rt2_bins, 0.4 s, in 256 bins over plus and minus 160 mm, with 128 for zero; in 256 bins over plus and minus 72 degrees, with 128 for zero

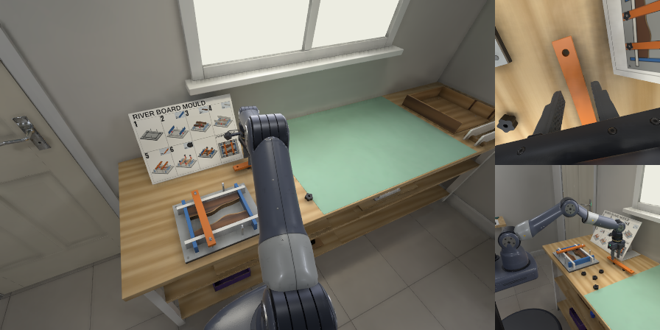R 673 -191 833, 0 1 -100, 100 0 0, 40. Base. Camera 16 118 1524, 64 -30 -71, -42 -91 0

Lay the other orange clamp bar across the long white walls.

0 128 128 103 128 128 128 163 128 128 128
